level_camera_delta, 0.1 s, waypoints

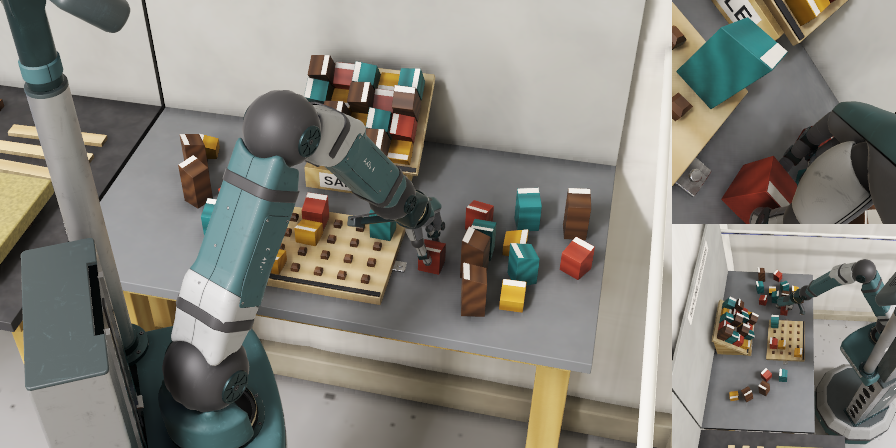R 116 1228 1313, 22 97 -8, 36 -1 93, 22, tips 15 20 124, 16 71 125, 7 43 70. Base. Camera 1270, -3 66 75, 100 4 0

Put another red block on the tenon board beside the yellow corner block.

R502500498515539525486t500504499i500496499m500501498 B500500500
